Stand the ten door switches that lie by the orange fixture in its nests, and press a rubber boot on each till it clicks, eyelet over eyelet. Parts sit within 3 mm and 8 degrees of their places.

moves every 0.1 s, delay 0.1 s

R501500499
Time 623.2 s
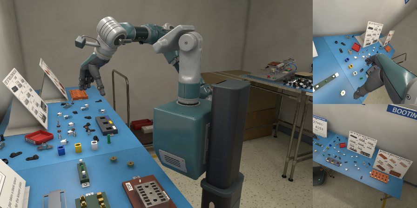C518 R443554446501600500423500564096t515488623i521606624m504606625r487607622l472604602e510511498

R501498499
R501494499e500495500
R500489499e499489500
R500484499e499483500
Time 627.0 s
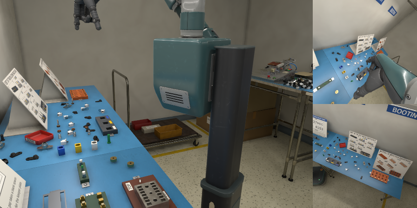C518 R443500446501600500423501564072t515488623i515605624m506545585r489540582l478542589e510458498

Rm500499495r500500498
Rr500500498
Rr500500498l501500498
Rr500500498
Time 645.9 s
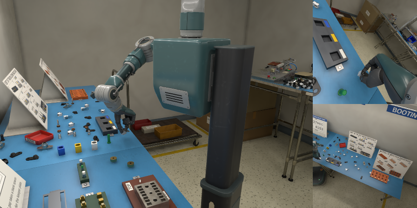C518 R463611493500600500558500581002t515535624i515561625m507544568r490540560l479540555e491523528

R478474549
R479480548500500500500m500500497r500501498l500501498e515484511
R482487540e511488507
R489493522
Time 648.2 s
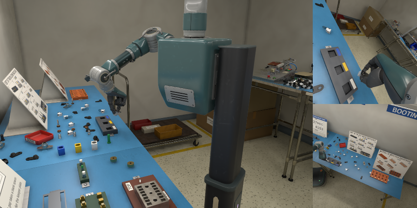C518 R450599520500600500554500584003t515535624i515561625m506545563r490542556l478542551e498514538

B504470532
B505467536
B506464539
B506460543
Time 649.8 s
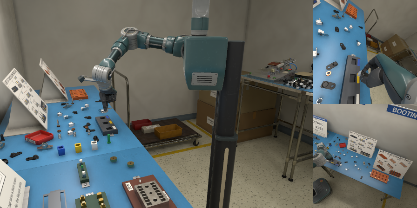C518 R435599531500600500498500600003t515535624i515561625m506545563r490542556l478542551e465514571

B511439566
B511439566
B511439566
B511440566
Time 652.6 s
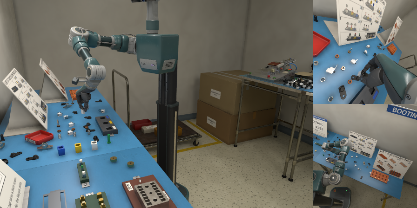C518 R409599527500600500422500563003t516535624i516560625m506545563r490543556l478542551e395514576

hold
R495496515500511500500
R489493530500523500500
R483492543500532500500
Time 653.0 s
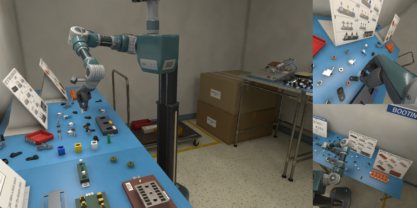C518 R407598531500600500429500570003t516535624i516560625m506545563r490543556l478542551e394513577

R481494549500536500500
R480495552500538500500
R480496552501539500500
R481497551501539500500e484501551
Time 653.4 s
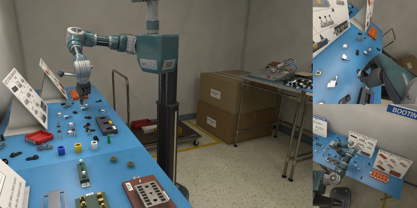C518 R398596551500600499473501596003t516535624i516560625m506545563r490543556l478542551e385514594

R481499551501539500500e487501555
R480499551500538499500
R480500552500538499500
R480501552500539500500
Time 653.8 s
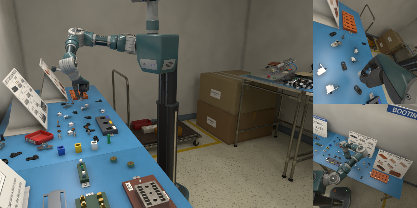C518 R389595573500600499529500596003t516535624i516560625m506545563r490543556l478542551e379514618

R480501551501539500500
R480501550501538500500
R481502551500538500500
R481503551500538500500
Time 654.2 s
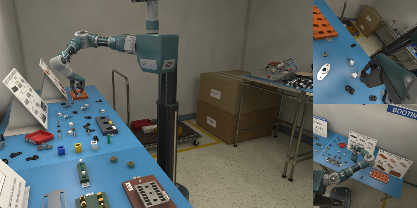C518 R380596595500600500576500565003t516535624i516560625m506545563r490543556l478542551e381518645

R480504552500538500500
R480505551501539500500
R480506551501539500500
R480506551500538501500
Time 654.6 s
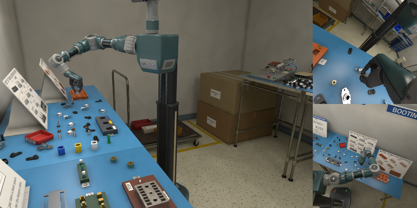C518 R371598616501600500599499514003t516535624i516560625m506545563r490543556l478542551e390524669

R480506551500538501500
R480507551500538500500
R481508551500538500500
R480509551500538501500
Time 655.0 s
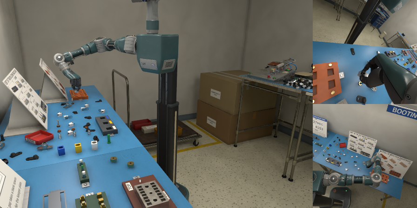C518 R362601638501600500591499459003t516535624i516560625m506545563r490543556l478542551e401529684

R481510550501538500500e521509517
R483510546500534500500
R485510539500529501500
R488509530501523501500
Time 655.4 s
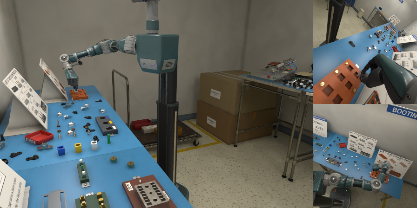C518 R353606658500600499558499419003t516535624i516560625m506545563r490543556l478542551e410532692

R492508520501516500500
R497508509500508500500
R500508502
R501506499500500501500
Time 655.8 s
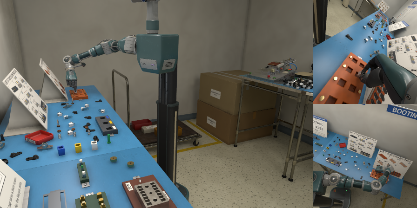C518 R350610666500600500541500409003t516535624i516560625m506545563r490543556l478542551e412533694

hold
R502500499
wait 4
R502498498
hold
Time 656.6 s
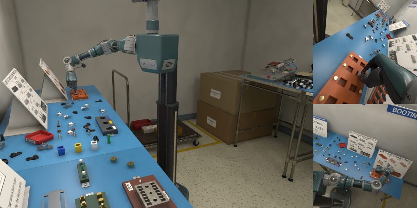C518 R350611666500600500541500409003t516535624i516560625m506545563r490543556l478542551e412533693

R502498499
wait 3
R502501500499500500500
R503504500
R503505500499500500500
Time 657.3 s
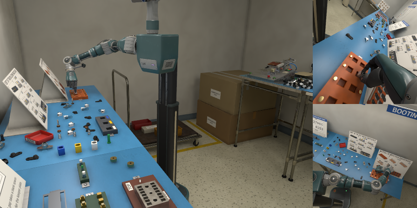C518 R350611666500600499541500409003t516535624i516560625m506545563r490543556l478542551e412533693

R503504500
R502503500t500512496
R503503500
R503502500e493496496
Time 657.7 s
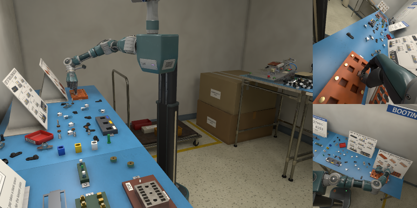C518 R350613666500600499541499409003t516535624i516560625m506545563r490543556l478542551e411533693

R503503500e492494495
R502503499
hold
hold
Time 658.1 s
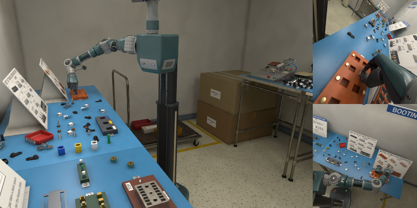C518 R351615666500600499541499409003t515535624i516560625m506545563r490543556l478542551e410531692

R501499499
hold
R502499499
hold
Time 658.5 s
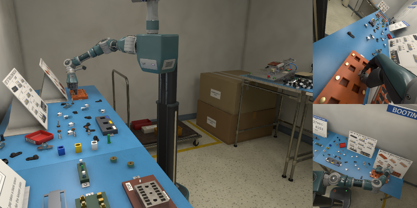C518 R351615666500600499541499409003t515535624i516560625m506545563r490543556l478542551e410531692

Rt501507498i501492497
Rt500501500i500499500
Rt500499500i500501500
Rt500499500i500501500
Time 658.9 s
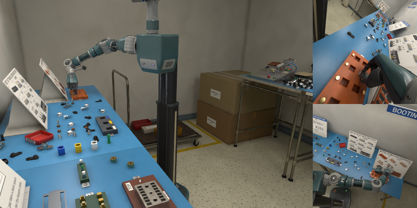C518 R351615666500600499541499409004t515534624i516561625m506545563r490543556l478542551e410531692

Rt500498500i500502500
Rt500498500i500502500
Rt500492500i500507500m500499503r500498502l500499502
Rt500492500m500500504r500499503l500499503
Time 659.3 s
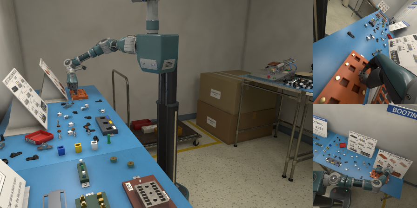C518 R351615666500600499541499409008t515531624i516563625m506545563r490543556l478542551e410531692

Rt500493500i499505500m500498505r500498507l501498505
Ri499503500m500499507l501499503
Rm500498505l501498504
Rr500500502
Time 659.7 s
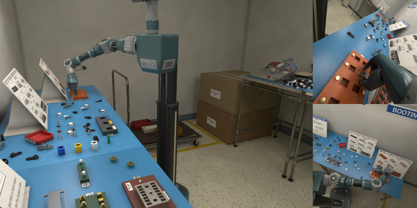C518 R351615666500600499541499409018t515523624i515570625m506543569r490540562l478540556e410531692

R502495499m500500502r500500502l501499503
R502485499r500500502
R503478494501496500500r500500502
R507480482502486499500m500501501
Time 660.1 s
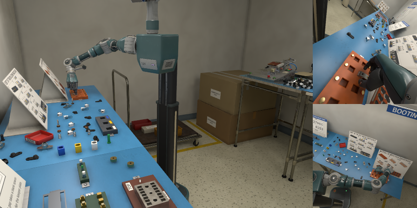C518 R351613666500600498541499409019t515523624i515572625m506542572r490540565l479539559e411531693

R510486467503476497500m500501501
R512490456503469497500m500501501
R513492451503466497500m500501501
R514493450503465497500
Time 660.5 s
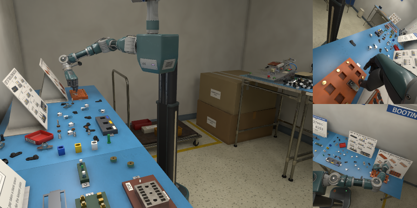C518 R354606655502600502566500425020t515523624i515572625m506543573r490540566l479539559e407529689

R514494454504467497500
R513495460504471498500
R512496464503475499500
R511497466503476499500
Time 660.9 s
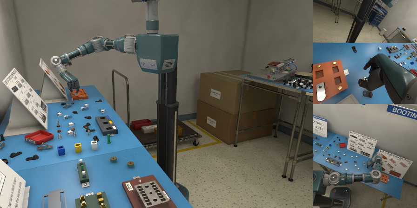C518 R359604636504599509593500464020t515523624i515572625m506543574r490540566l479539559e396528678

R512497464503474499500
R514497458504470500500e477495462
R515497453504466500500e477494456
R516498451504464501500
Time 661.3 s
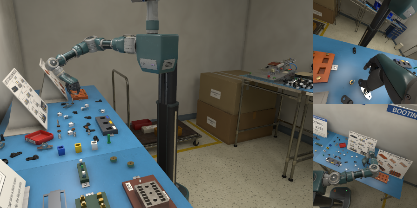C518 R364603620500599515600500502020t515523624i515572625m506543574r490540566l479539559e388526665

R517499451505464502500
R517499451504464502500
R517500451504465503500e489495444
R517501452503465504500e493492444
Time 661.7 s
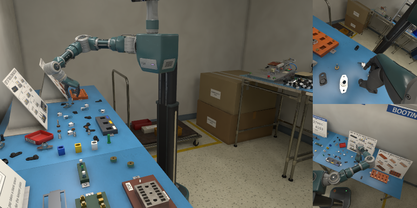C518 R370603599489598518585500553020t515523624i515572625m506543574r490540566l479539559e380525644

R516501452503464504500e496495444
R516501453503464504500
R517503453502464504500
R517505453501464505500
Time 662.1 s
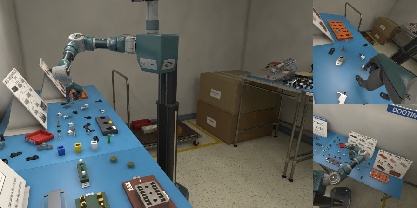C518 R376603579475596514547500588020t515523624i515572625m506543574r490540566l479539559e378523620

R516504453500464505500
R516505453500464505500
R516506454499464505500e513496460
R515507453498464505500
